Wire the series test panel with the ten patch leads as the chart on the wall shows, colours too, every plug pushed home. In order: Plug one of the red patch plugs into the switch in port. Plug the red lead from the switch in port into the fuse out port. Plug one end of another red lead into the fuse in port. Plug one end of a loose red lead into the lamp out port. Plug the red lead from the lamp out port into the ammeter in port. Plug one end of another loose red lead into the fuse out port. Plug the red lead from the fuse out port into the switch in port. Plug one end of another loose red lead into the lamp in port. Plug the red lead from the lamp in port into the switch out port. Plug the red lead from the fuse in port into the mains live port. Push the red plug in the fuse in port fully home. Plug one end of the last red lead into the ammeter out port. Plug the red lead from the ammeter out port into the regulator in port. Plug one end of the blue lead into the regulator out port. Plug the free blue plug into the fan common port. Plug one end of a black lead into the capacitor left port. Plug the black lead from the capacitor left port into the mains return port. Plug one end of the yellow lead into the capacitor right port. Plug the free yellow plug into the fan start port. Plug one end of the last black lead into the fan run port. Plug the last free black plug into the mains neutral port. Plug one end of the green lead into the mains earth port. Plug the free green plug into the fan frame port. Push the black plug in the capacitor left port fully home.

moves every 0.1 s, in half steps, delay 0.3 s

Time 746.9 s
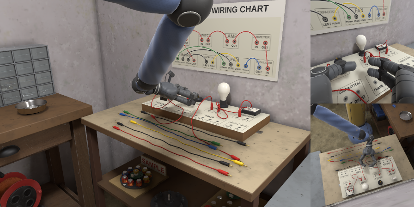C519 R540595546585532543536525410028t500474659i515524660m485525660e525490424

R504484442558496535500e516534411
R507490437558498538500e514566368
R508488435555500537500e510550374
R508492438550500541500e505536378
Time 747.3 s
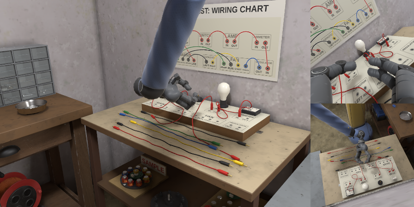C519 R539590536576529558530563429028t500474659i515524660m485525660e528480420

R508496444549502545500e500532372
R511498441545504548500e498516382
R511498441542506551500e499492399
R512500443538508554500e498484408
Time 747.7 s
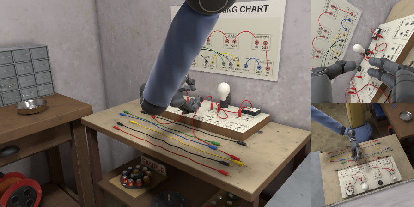C519 R542589521567527569499593464028t500474659i515524660m485525660e531492386

R511502444533510555500e498476410
R513504444528512555500e496470414
R513504447524516556500e495466423
R513504450521520556500
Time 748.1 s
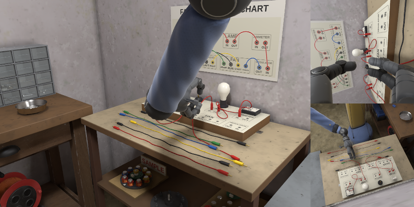C519 R544589509561531573459591495028t500474659i515524660m485525660e530490366

R513504453519522557500
R512506456516524557500
R514506457512526555500
R512506458509530555500
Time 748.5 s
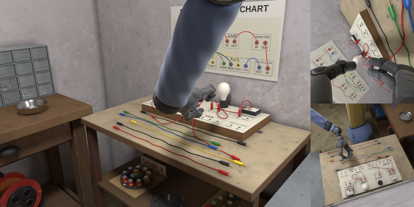C519 R547591498555542572426565519028t500474659i515524660m485525660e529483350

R513506460507534555500e496470470
R513506463505536553500e499468480
R513506466504538551500
R514506467501540548500
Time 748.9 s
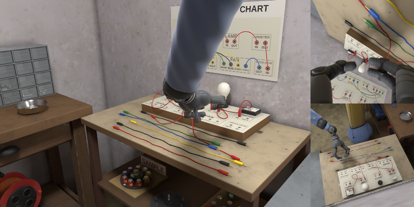C519 R550594488550557565413527542028t500474659i515524660m485525660e527477341

R514508467500544547500
R514506470499546545500
R514508473496548542500
R514510473495552541500
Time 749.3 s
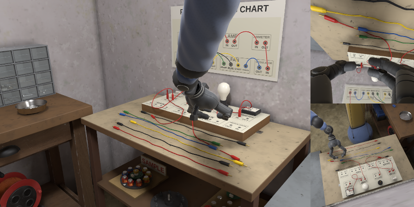C519 R554597480543573554426494567028t500474659i515524660m485525660e527473338

R512510474494554539500e513494541
R512508477493554535500
R513508478491558533500
R513512478490560532500
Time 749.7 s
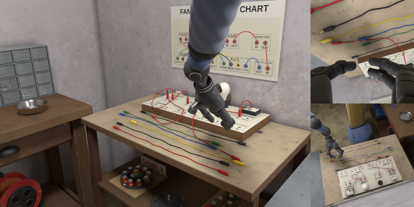C519 R557600472535586538462476589028t500474659i515524660m485525660e529472343

R515512480489562530500
R512514480488562526500
R512516480487564522500e511512566
R511518483485564520500e511514572
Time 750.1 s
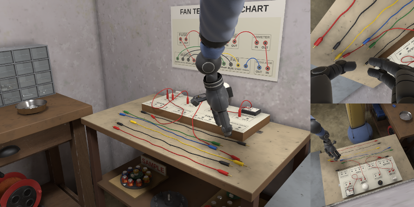C519 R560603466524595519510478597028t500474659i515524660m485525660e531474353

R511518485484564518500e509512576
R511522488486562514500e506514573
R511522491488552510500e503520563
R506522492490538506500e500520547
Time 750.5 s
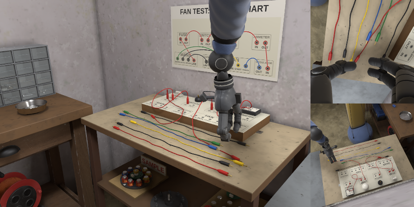C519 R563607461514599503553490584028t500474659i515524660m485525660e532475362

R502518496494526502500
R500516497496516501500
R497510500
R497506500500502500500
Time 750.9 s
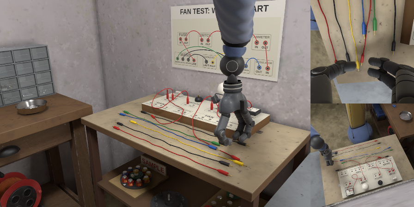C519 R566612458504599490582502557028t500474659i515524660m485525660e533478373

hold
hold
hold
hold
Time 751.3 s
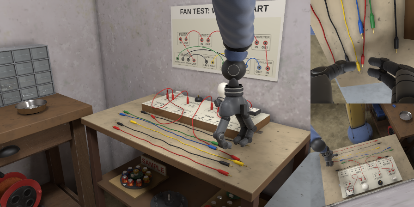C519 R566616458502599489586504551028t500474659i515524660m485525660e533480376

hold
R497516500500498500500t500506500i500495500m500495500
R497534500500494500500
R497536500i500495500m500495500
R500526500t500503500i500495500m500495500
R497518500t500502500
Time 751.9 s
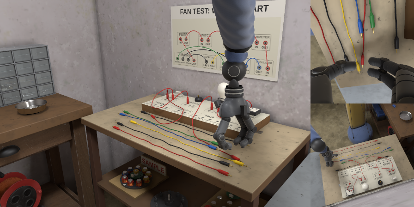C519 R566619458502599488585504552024t500476659i515522660m485523660e533482377

R497514500t500499499i500499499m500499499
R497510500t500505497i500495498m500495497
R497508500t500501499i500499499m500498499
Rt500505498i500496499m500495499
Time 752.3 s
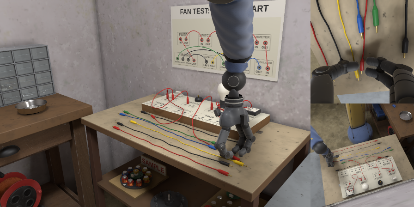C519 R566625458502599488585504553014t500481659i515517660m485517660e532485379

Rt500498501i500501501m500502501
Rt500502502i500498502m500498501
R496498498t500503502i500497502m500497501
Rm500496501
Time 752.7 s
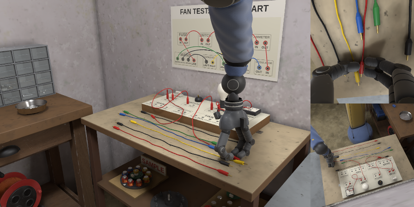C519 R566627458502599489585504553009t500483657i515515658m485515659e532486379

Rt500505500i500496500m500495500
Rt500499500i500495500m500501500
Rt500503498i500498499m500497498
Ri500498499
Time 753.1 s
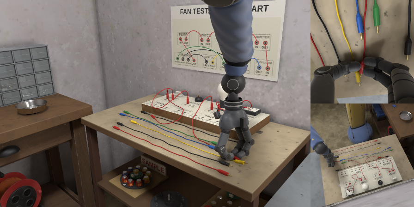C519 R566627458502599489585504553005t500485659i515512660m485513660e532486379

hold
Rm500497499
hold
hold
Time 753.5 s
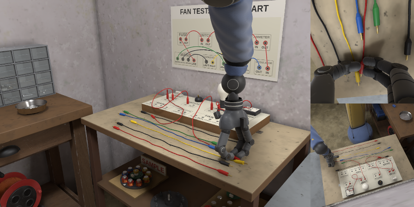C519 R566627458502599489585504553004t500485658i515511659m485512660e532486379

R497494500
R496486498
R497474497
R498462501
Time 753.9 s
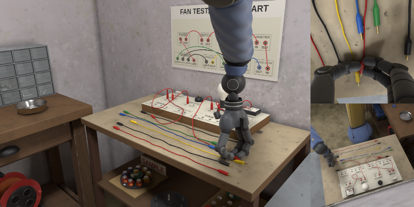C519 R566627458502599489585504553004t500485658i515511659m485512660e532486379

R496448517509504511500t500504498i500497498m500496498e503482495
R490440532518508524500t500505497e502484490
R487444547527512535500i500496498e502494496
R482456562533514543500t500506497m500495498
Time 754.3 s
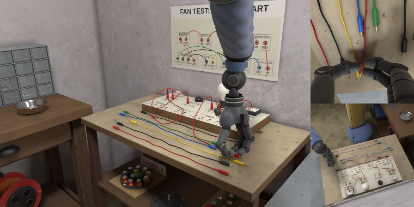C519 R566621459501599490585504553003t500485658i515511660m485512660e533482376

R475462573537514544500i500496498
R469470578540516542500t500507497m500494497
R464474585541520536500
R458478587541520533500t500507496i500494498m500493497
